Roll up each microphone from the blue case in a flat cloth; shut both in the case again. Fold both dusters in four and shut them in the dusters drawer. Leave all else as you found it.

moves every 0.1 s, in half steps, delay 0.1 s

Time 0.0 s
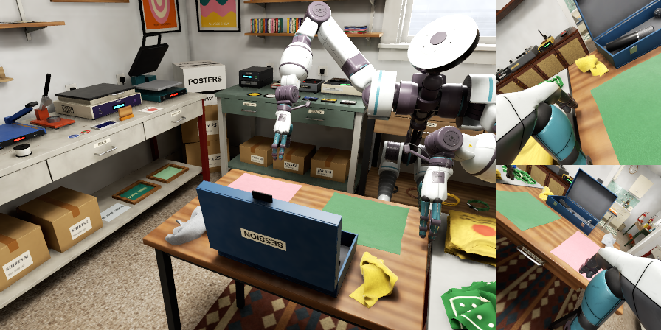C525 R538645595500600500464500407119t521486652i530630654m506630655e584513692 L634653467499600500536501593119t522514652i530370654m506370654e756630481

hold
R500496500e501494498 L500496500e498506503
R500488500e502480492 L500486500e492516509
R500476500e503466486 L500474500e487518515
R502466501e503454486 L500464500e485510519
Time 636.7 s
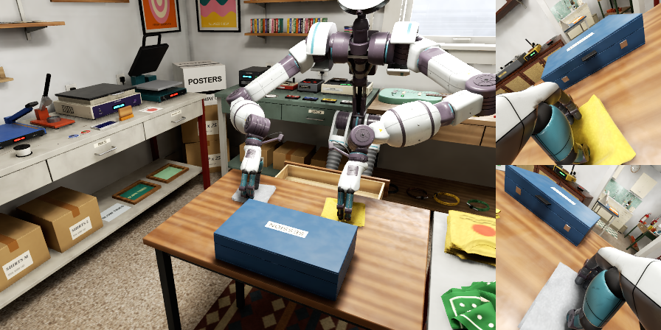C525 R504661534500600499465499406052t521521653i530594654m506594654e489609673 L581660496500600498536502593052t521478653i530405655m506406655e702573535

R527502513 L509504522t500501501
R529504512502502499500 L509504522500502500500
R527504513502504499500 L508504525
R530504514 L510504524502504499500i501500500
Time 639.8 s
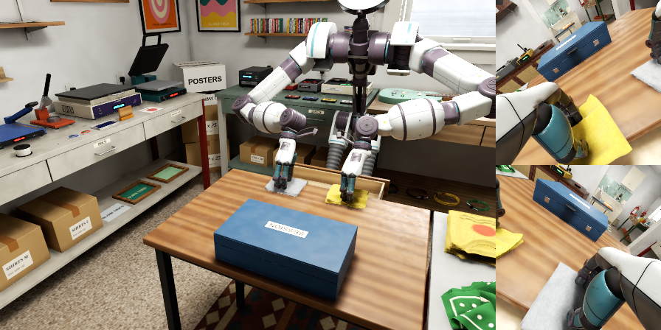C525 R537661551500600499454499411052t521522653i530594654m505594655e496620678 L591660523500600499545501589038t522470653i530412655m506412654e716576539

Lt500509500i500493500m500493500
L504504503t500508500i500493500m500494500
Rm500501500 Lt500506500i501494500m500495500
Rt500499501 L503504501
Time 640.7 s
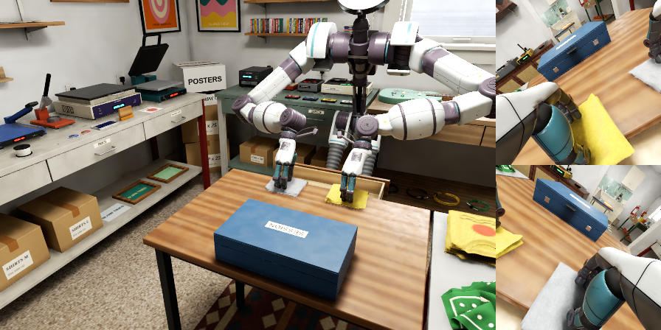C525 R537661551500600499454499411052t521522653i530594654m505594654e496620678 L592660524500600499545501589058t521482654i530404655m506403655e717576539

Lt500499500
hold
R500504500
Lt500499500i500499500
R500500500t500503500i500498500m500497500 L500500500500500500500t500496500i500503500m500504500
R501494502t500505500i500496500m500496500 L500494500498500501500t500495500i500505500m500506500
R503482505496502502500m500496500 L502482504497500504500t500495500i500505500
R505464509493502504500t500506499i500497500m501499500 L504466507494502505500t500495500i500505500m500504500
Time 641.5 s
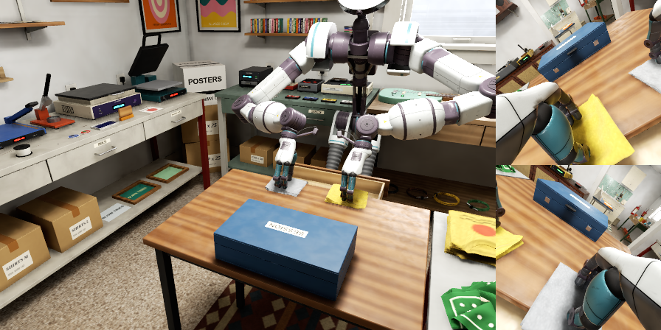C525 R537660551500600499454499411046t521525653i530591654m505591654e496620678 L592659524500600498545502589050t521478654i530407655m506408655e717576539

R509456518489500506500t501518497i499490499m501495499 L507456514489502506500t500495499m500502499
R513456525487500509500t500499500i500501500m500499500 L512458523486502507500t501486497i500509498m500506498e523490506
R517468532483500511500t500495501i500502501 L516472530480500510500t500499500i500501500m500501500e525500510
R518480536477500512500 L520484535475500513500m500499501
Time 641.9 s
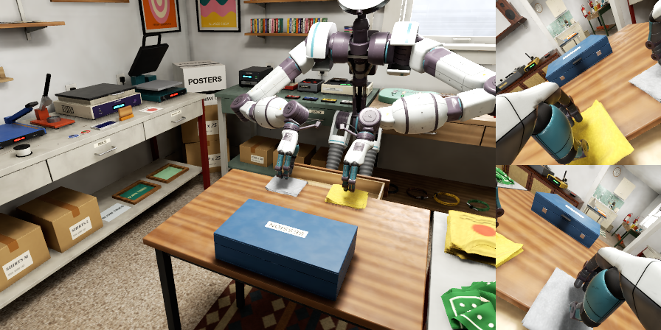C525 R539652555495599491454490412035t522532652i530587654m506588654e494619681 L593651527495599490546511588033t522467652i530415654m506413654e721575540

R521492541473500514500 L521494541473500514500i500496501
R523498544472500516500e502512560 L522498543472500515500
R525500544472500516500t500499500e505512558 L521500545472500515500
R522502543472500515500e509514561 L523502544472500515500t500501500
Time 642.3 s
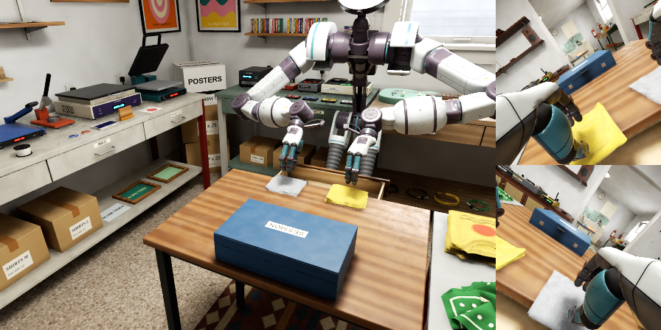C525 R543649562486595473456470415041t521527653i530589655m506589654e494620691 L597649534485595472544531584041t521473653i530411655m506411655e727579543

R520506539472500515500e514518562 L519504537472500515500
R518514536472500515500e518520561 L517516534472500515500
R515524528470500516500e522522556 L513526525472500515500
R510538520470500516500e527524552 L510538520472500515500
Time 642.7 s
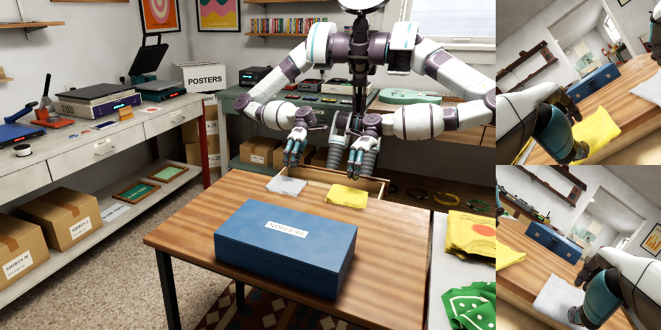C525 R546650569477586455460449424042t521527653i530589655m506589654e496623703 L601650541476586455540551576042t521473653i530411655m506411655e730587547

R507546514472500516500e530526545 L506544512472498515500
R506550511472500516500e534528539 L506548511470498516500
R506550511472500515500e533528533 L505550509472500515500
R505548509473500514500e529526526 L505546509475500513500
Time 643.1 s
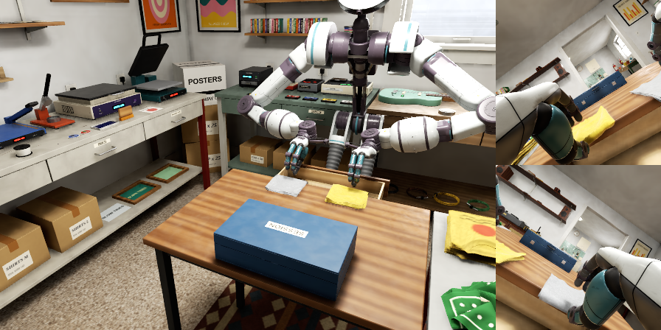C525 R547657571468573439466432435042t521527653i530589655m506589654e502628713 L602658543468572439533569565042t521473653i530411655m506411655e729597551

R505538506480500510500 L504534507480500510500
R504526503488500506500 L501524506486500507500
R501514502493500504500 L501514502
hold
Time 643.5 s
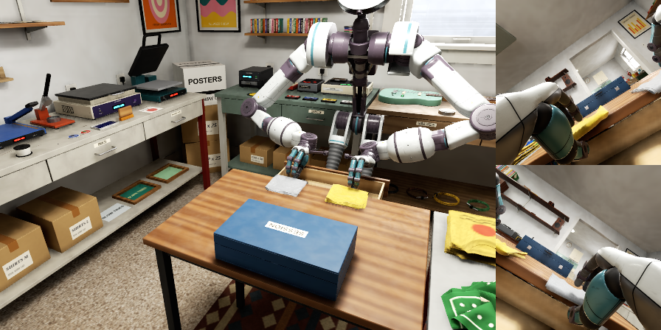C525 R548663572464563431470422445042t521527653i530589655m506589654e506632716 L602663544464562430528578555042t521473653i530411655m506411655e727604554

L500502500
hold
hold
R497502495498500501500 L498502496497500499500
R495502491499498503500 L495502491e493496495
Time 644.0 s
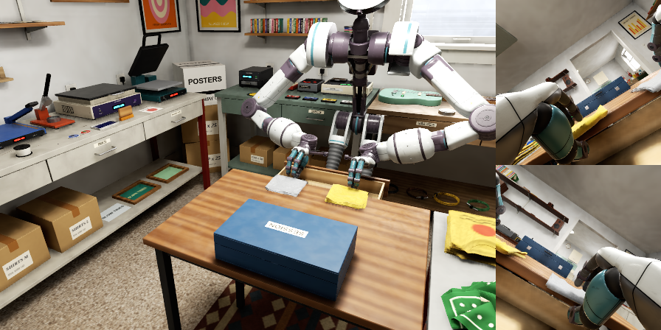C525 R548664572464562430471422445042t521527653i530589655m506589654e507633717 L602664544464562430528578555042t521473653i530411655m506411655e727605555

R492502484 L493504486e490494494
R490500480 L490502480e492494493
R488500477 L488502477e493496495
R488500477 L487500475e494496492
